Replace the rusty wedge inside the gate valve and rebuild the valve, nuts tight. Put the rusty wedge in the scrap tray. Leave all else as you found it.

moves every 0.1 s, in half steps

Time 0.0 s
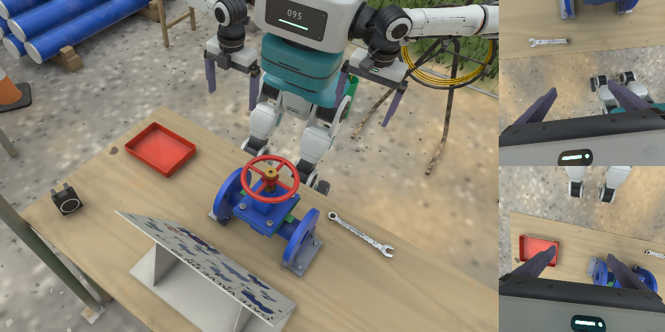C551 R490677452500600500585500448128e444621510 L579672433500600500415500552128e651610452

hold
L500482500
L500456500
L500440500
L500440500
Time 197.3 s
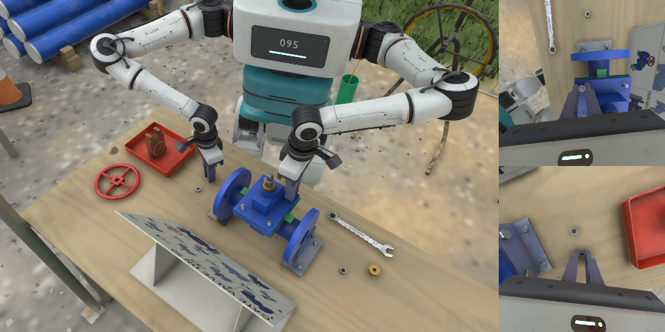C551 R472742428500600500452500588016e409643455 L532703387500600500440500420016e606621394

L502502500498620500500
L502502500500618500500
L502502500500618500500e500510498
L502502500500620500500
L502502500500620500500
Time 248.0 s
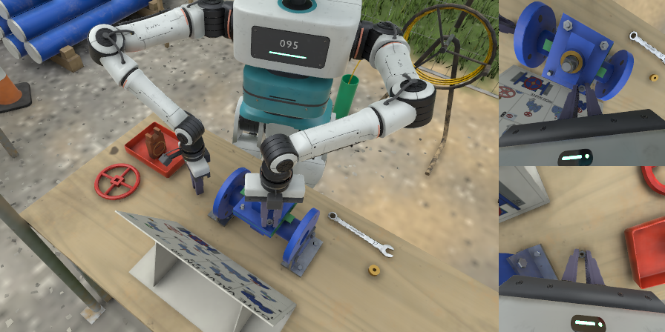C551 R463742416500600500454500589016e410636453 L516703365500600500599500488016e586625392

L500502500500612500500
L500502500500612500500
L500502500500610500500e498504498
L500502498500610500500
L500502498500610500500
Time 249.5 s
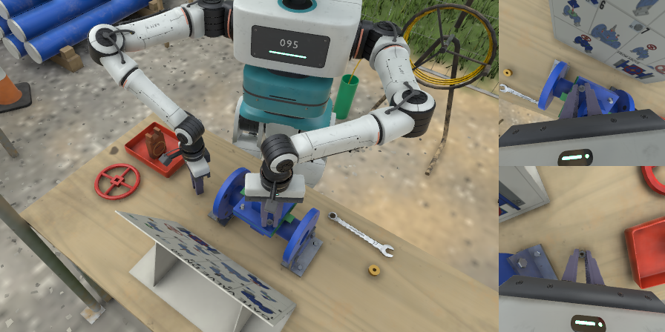C551 R463742416500600500454500589016e410636453 L516703365500600500401500512016e587631391

L500502498500604500500
L500502498500566500500
hold
hold
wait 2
L500502498500500500510
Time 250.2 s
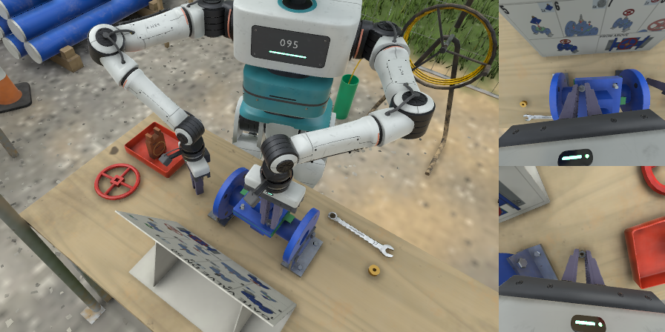C551 R463742416500600500454500589016e410636453 L516703365500600500413500550016e587632391

L500502498500500500507
hold
hold
R500496500 L500498500500496500500
R500468498500494500500 L500490498500480500500
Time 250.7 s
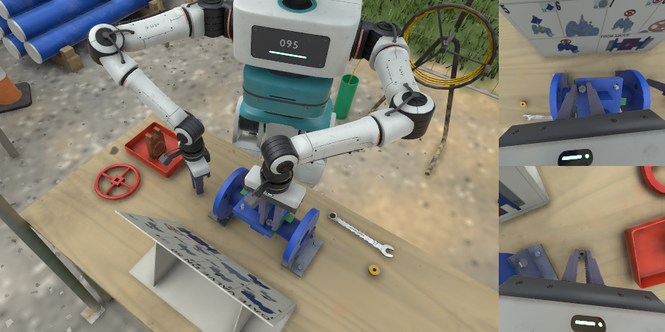C551 R463741416500600500453500588016e410636453 L517703365500600500412500547023e587632391

R498438498500480500500 L502484496500458500500
R494424498502446500500 L502488498500424500500
R490424496502412500500 L500496500500396500500
R490432492500396500500e494464520 L500500500500384500500e496488500
R490444492500394500500e496470516 L500500500500382500500
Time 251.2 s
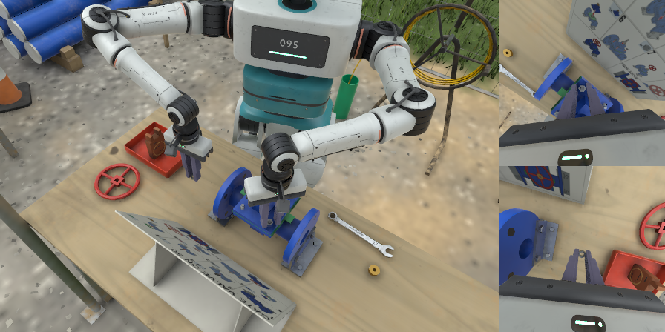C551 R461721415500600500408500538016e407627459 L517701364500600500406500465023e587630392

R490448494500392502500e494480516 L500500500500382500500
R488448494500392502500e496480516 L500500500500382500500
R488450494502392500500 L498500500500382500500
R490448492502392500500 L500500500500382500500
R490448492500392500500 L500500500500382500500
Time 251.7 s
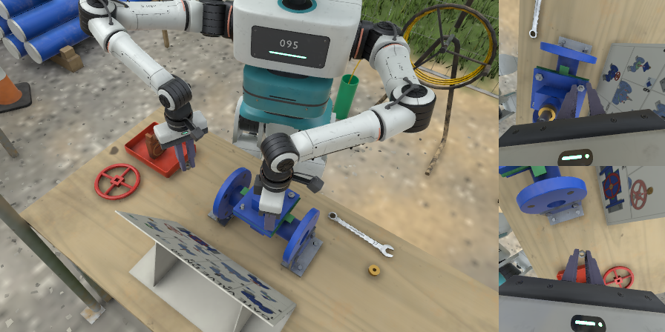C551 R458707413500600500419500441016e406622463 L517701364500600500491500400023e586628392

R490448492500390500500e496486514 L500500500500382500500
R488450492500390500500e498484512 L500500500498382500500
R488450492500392500500e498488510 L500500500498382500500
R490448494500392500500e500490508 L500500500500382500500
R490448494500392502500e500490506 L500500500500382502500
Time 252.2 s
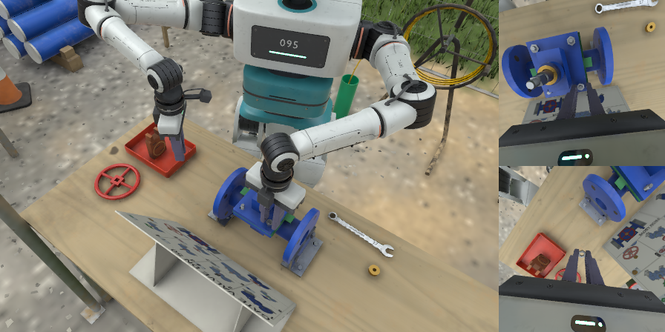C551 R455692411500600500509500400016e405618467 L517701364500600500586500448023e586626392

R490448494500392502500e502492502 L500500500500382500500
R488448492500392500500e502492502 L500500500500382500500
R488450492502392500500e502492502 L498500500500382500500
R490450494500392502500e504492498 L500500500500382500500
R490448494500392502500e504492498 L500500500500382500500
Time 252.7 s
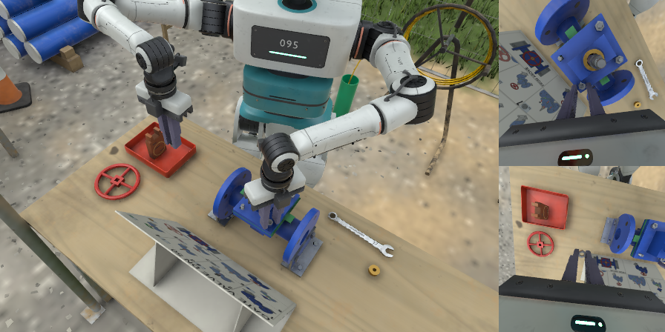C551 R452678409500600500589500455016e405616468 L517701364500600500584500554023e585623393

R488448494500392500500e504492498 L502500500500382500500e496480504
R488450492500392500500e504492496 L500500502500382500500
R490454494500400502500 L500500500500388500500
R496472496500438502500 L498508502500416500500
R498490498500478500500 L498512504500448500500
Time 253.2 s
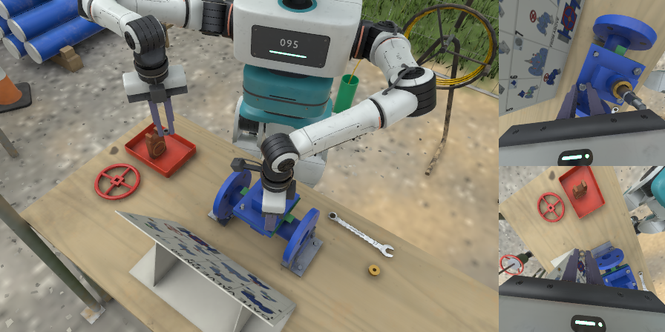C551 R450667408500600500595500532016e406615467 L517702364500600500505500600023e584619394

L498510504500476500500
L500504500500494500477
L502500500
hold
hold
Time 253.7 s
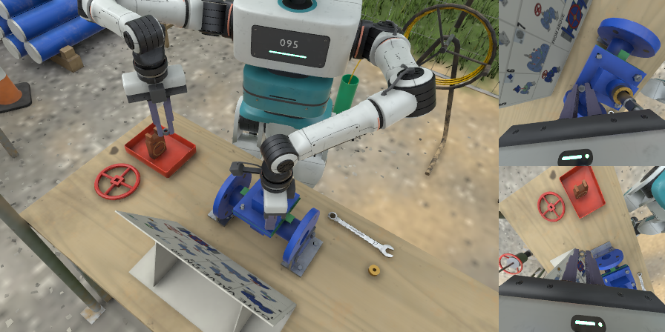C551 R450667408500600500595500532016e406615467 L516703365500600500499500600016e584619394

L500500498500508500500
L500500498500548500500
L500500498500592500500
L500500498500610500500
L500500498500614500500
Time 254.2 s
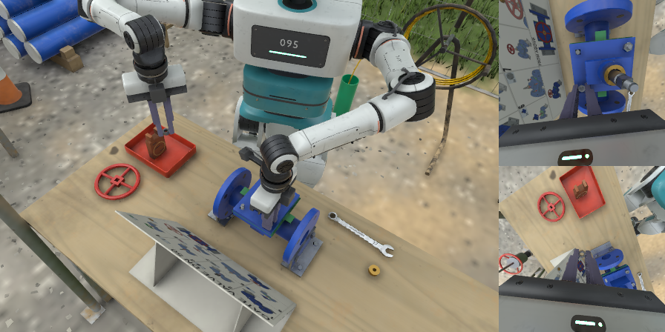C551 R450667408500600500595500532016e406615467 L516703365500600500562500578016e585622393

L500500498500616500500
L500500500500616500500
L500500500500614500500
L500500500500614500500
L500500500500616500500
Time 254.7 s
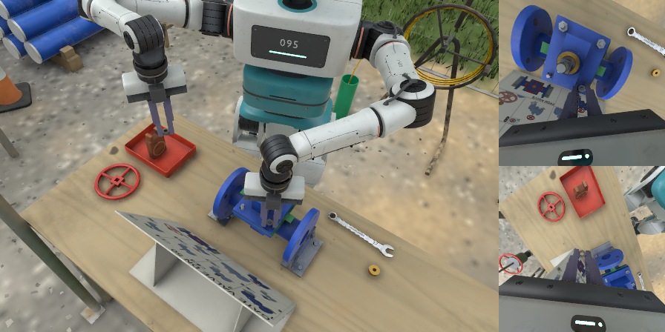C551 R450667408500600500595500532016e406615467 L516703365500600500598500481016e586625392

L500500500500616500500
L500500500500614500500
L500500500500614500500
L500500498500616500500e502504500
L500500498500616500500
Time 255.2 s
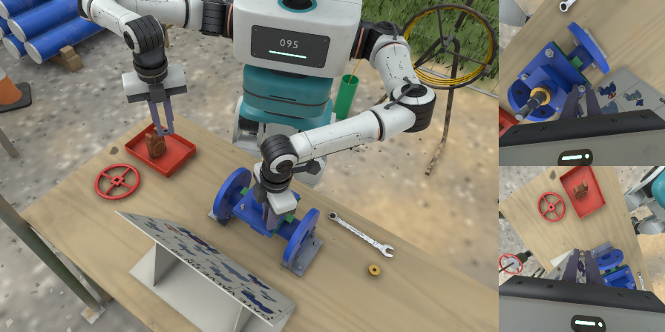C551 R450667408500600500595500532016e406615467 L516703365500600500528500404016e586628392

L500500498500616500500
L500500498500616500500
L502500498500614500500
L502500498500614500500
L500500498500616500500
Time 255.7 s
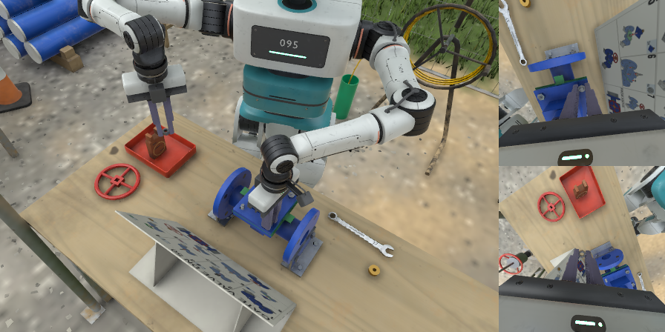C551 R450667408500600500595500532016e406615467 L516704365500600500428500431016e587630392

L500500498500616500500
L500500498500614500500
L500500498500614500500e498498500
L500500498500616500500
L500500498498608500500
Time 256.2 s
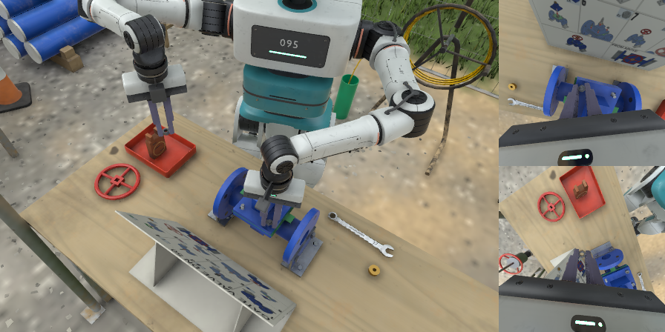C551 R450667408500600500595500532016e406615467 L516704365500600500405500532016e587631391

L500500498498566500500
L500500498500522500500
hold
hold
L500500498498500500510
L500500498498500500507
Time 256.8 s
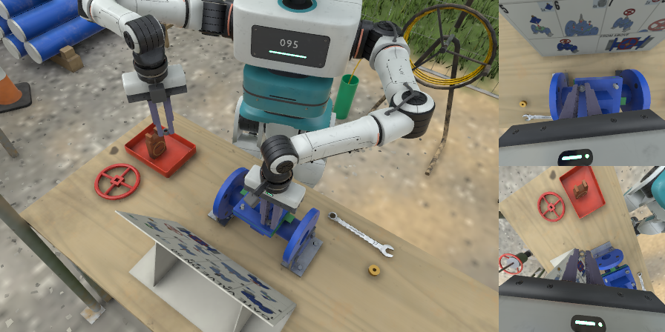C551 R450667408500600500595500532016e406615467 L516704365500600500413500550016e587632391

hold
hold
hold
hold
L500498502500496500500
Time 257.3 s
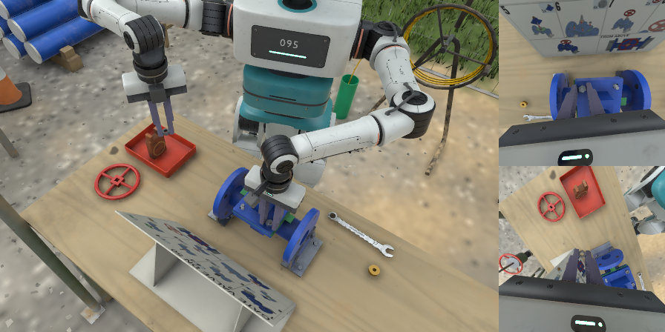C551 R450667408500600500595500532016e406615467 L516704364500600499413500549023e587632391

L500492498500480500500
L502486496500458500500
L502490498502426500500
L500498500502398500500
L500500500500384500500
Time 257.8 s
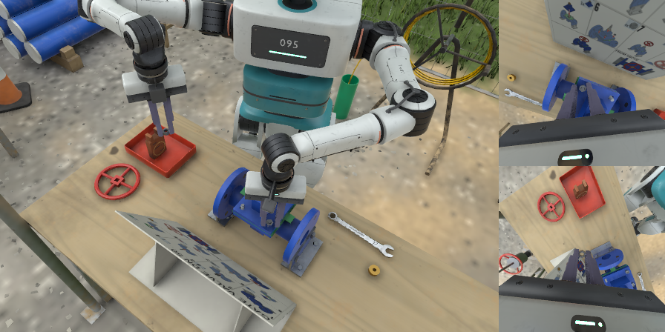C551 R450667408500600500595500532016e406615467 L517702364500600500400500498023e587630392

L500500500500382500500
L500500500500382500500
L500500500500382500500e498486502
L500500500500382500500
L498500500500382500500
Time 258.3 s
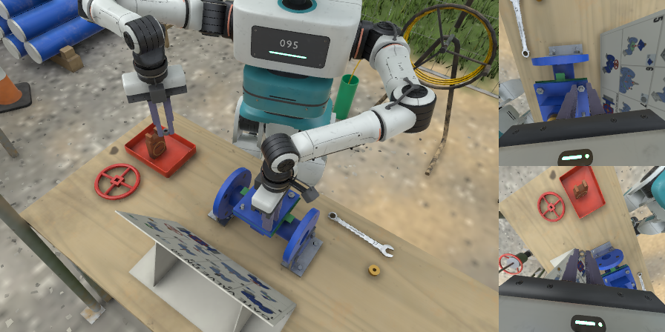C551 R450667408500600500595500532016e406615467 L517702364500600500458500409023e586628392

L500500500500382500500
L500500500500382500500
L500500500498382500500
L500500500498382500500
L500500502500382500500
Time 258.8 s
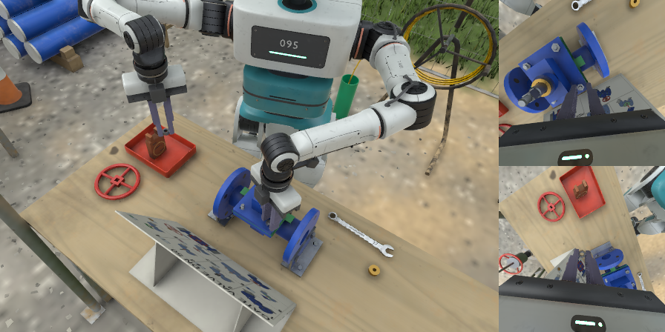C551 R450667408500600500595500532016e406615467 L517702364500600500555500416023e586626392

L500500500500382500500
L500500500500382500500e496486502
L500500500500382500500
L500500500500382500500
L500500500500382500500
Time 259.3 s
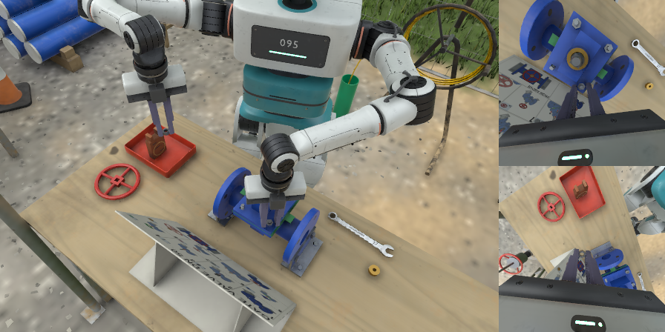C551 R450667408500600500595500532016e406615467 L517702364500600500597500523023e585623393

L500500500500382500500
L500500500500382500500e496478506
L500500500500382500500
L500500500500388500500
L500506504500416500500
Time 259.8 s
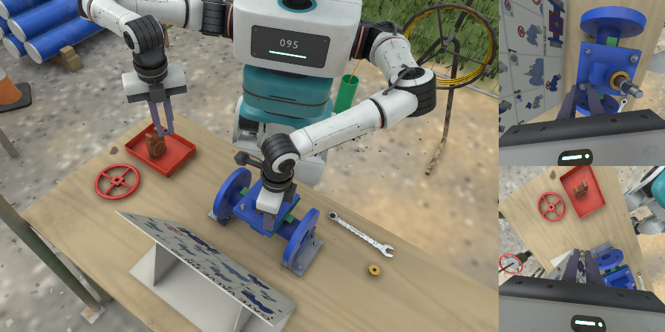C551 R450667408500600500595500532016e406615467 L517702364500600500523500597023e584619394

L498512504500448500500
L498510502500476500500
L500504500500494500477
L500500500500500500500
hold
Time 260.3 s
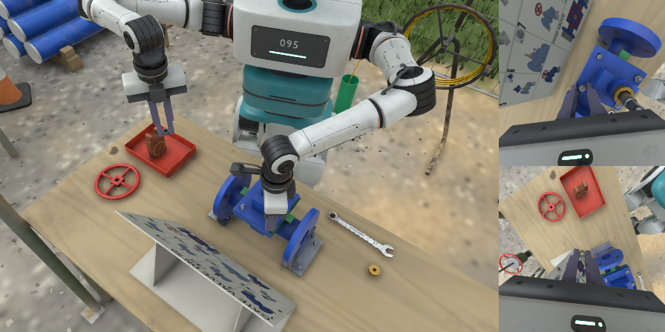C551 R450667408500600500595500532016e406615467 L516703365500600500499500600023e584619394

hold
hold
hold
L500500498500508500500
L500500498500550500500
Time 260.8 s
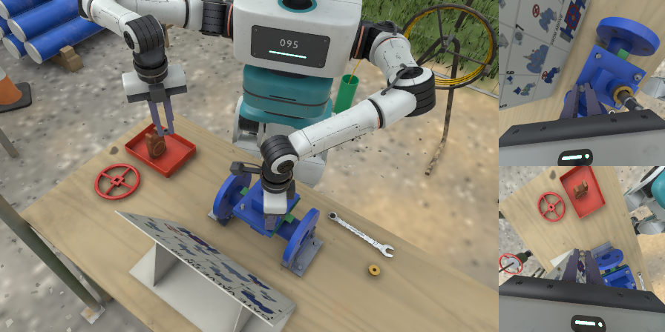C551 R450667408500600500595500532016e406615467 L516703365500600500507500600016e584619394

L500500498500594500500
L500500498500614500500
L500500498500616500500
L500500498500618500500
L500500498500618500500
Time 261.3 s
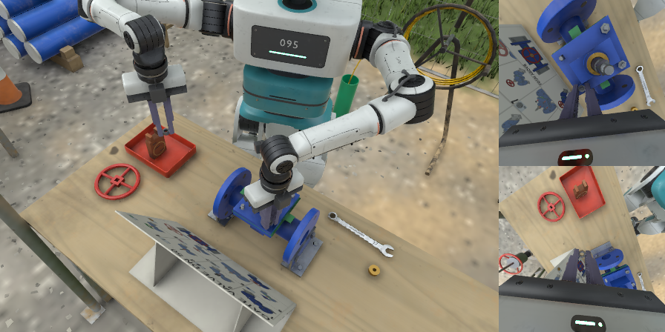C551 R450667408500600500595500532016e406615467 L516704365500600500591500542016e585623393

L500500498500618500500
L500500498500618500500
L500500498500618500500
L500500498500618500500
L500500498500618500500
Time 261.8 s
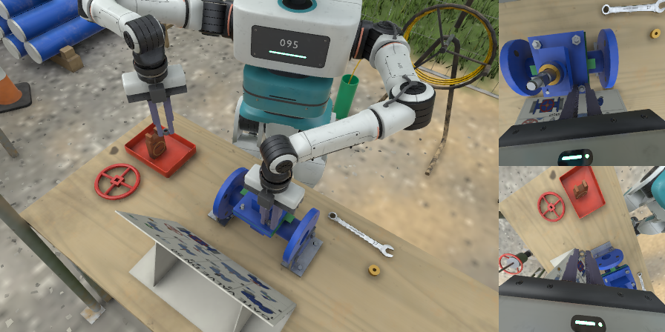C551 R450667408500600500595500532016e406615467 L516704365500600500584500446016e586626392

L500500498500618500500
L500500498500618500500
L500500498500618500500e502502500
L500500498500618500500
L500500498500618500500
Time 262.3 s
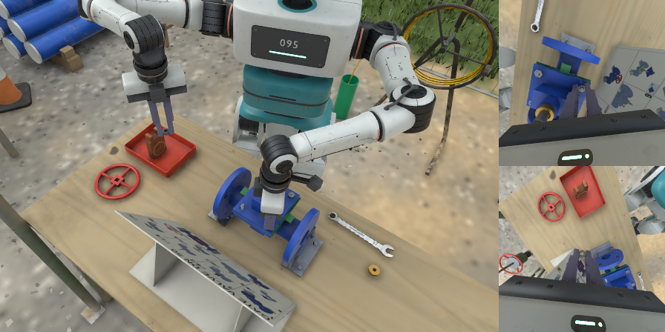C551 R450667408500600500595500532016e406615467 L516704365500600500488500401016e586628392

L500500498500618500500
L500500498500618500500
L500500498500618500500
L500500498500618500500
L500500498500618500500
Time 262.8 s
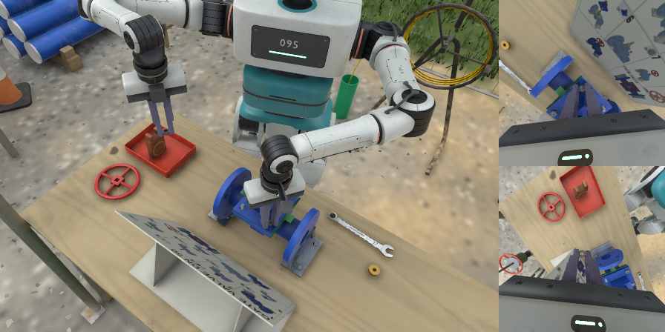C551 R450667408500600500595500532016e406615467 L516704365500600500405500467016e587631391

L500500498500610500500
L500500498500568500500
L500500498500524500500
hold
hold
L500500498500500500510
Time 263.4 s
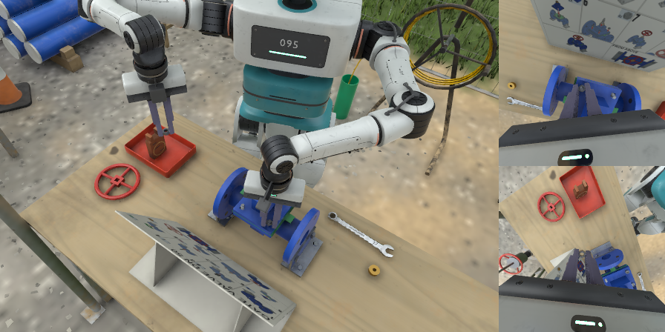C551 R450667408500600500595500532016e406615467 L516704365500600500402500520016e587632391

L500500498500500500507
hold
hold
L500498500500496500500
L502492500500480500500
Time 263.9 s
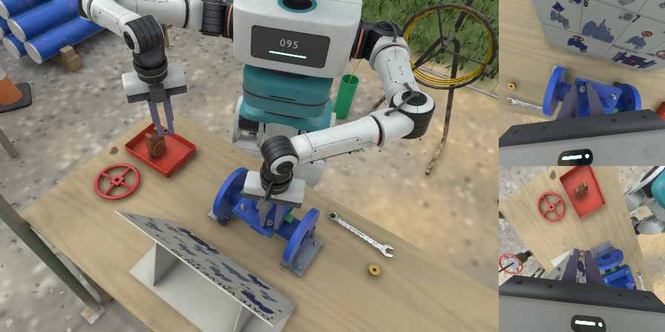C551 R450667408500600500595500532016e406615467 L516704364500600500402500520023e587632391

L502488498500458500500
L500490498500426500500e498484502
L500496498500400500500
L500500500500390500500
L500500500500388500500
